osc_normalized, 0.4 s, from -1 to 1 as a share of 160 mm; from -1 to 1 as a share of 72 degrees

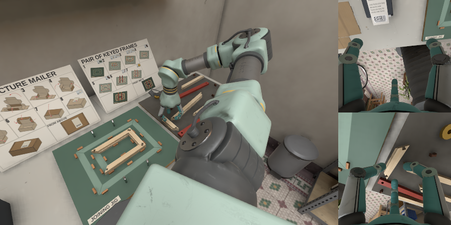R 278 -569 69, 0 0 -100, -43 -90 0, 45, tips 0 -31 146, 27 15 147, -26 15 146. L 444 85 279, 0 0 -100, 0 -100 0, 142, tips 0 82 147, 71 -41 147, -71 -41 147. Base. Head -65 44. Camera 59 -78 619, 30 -65 -70, -91 -42 0

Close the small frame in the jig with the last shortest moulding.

[-0.002, 0.002, -0.007, 0.000, 0.000, 0.000, 0.36, 0.000, 0.000, 0.000, 0.000, 0.000, 0.000, 0.000, 0.000, 0.000, 0.000, 0.000, 0.000, 0.000, 0.000, 0.000, -1.00, 0.000, 0.000, 0.000, 0.000, 0.000, 0.000, 0.000, 0.000, 0.000, 0.000, 0.000, 0.000, 0.000, 0.000]
